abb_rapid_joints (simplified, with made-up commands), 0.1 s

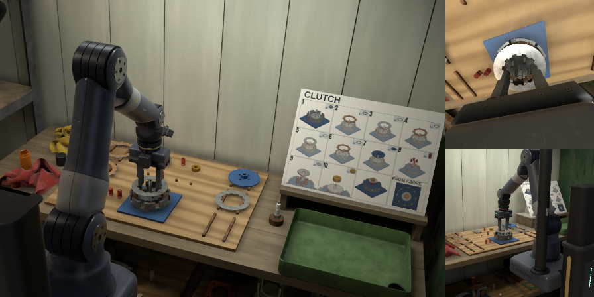R joints 0 28 99 0 52 -1, 458 1 89, 1 0 -100, 1 -100 0, 45. Torso joints 448. Base. Camera -720 -532 938, 84 23 -49, 29 -95 6
MoveAbsJ [0.0,27.9,99.0,0.3,52.4,-0.7], v10, fine, tool0;
g_MoveTo 45.5;
Set_torso [447.9];
Set_base [0.0,0.0,0.0];

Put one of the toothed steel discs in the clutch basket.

MoveAbsJ [0.1,29.2,99.7,0.5,50.3,-1.0], v150, fine, tool0;
g_MoveTo 48.5;
Set_base [-0.1,0.0,0.0];
